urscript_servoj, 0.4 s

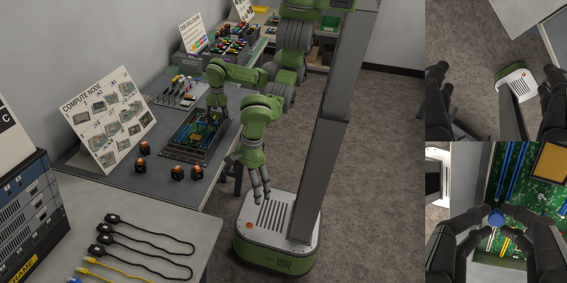R joints -48 5 27 78 122 147 153, 364 125 59, -4 0 -100, 96 27 -4, 12, tips 18 -14 146, 18 14 147, -18 13 147, -18 -14 146. L joints 85 -17 85 48 66 -155 125, 115 607 179, 0 0 -100, 81 -58 0, 126, tips 18 74 147, 18 -74 147, -18 -74 147, -18 74 147. Torso joints 738. Base. Camera -8 1360 863, 24 -78 -58, -94 -33 4
servoj([-0.8327, 0.0919, 0.4771, 1.3678, 2.1268, 2.5712, 2.6732]) # right
rq_move(230) # right
set_thumb([0.018, -0.014, 0.146]) # right
set_index([0.018, 0.014, 0.147]) # right
set_middle([-0.018, 0.013, 0.147]) # right
set_ring([-0.018, -0.014, 0.146]) # right
servoj([1.4904, -0.3052, 1.4838, 0.8364, 1.1600, -2.7082, 2.1877]) # left
rq_move(0) # left
set_thumb([0.018, 0.074, 0.147]) # left
set_index([0.018, -0.074, 0.147]) # left
set_middle([-0.018, -0.074, 0.147]) # left
set_ring([-0.018, 0.074, 0.147]) # left
set_torso([0.738])
set_base([0.000, 0.000, 0.0000])

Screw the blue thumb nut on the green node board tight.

servoj([-0.8317, 0.0282, 0.6159, 1.2657, 2.1750, 2.5134, 1.7981]) # right
rq_move(229) # right
set_middle([-0.018, 0.014, 0.147]) # right
set_base([0.000, 0.000, 0.0001])
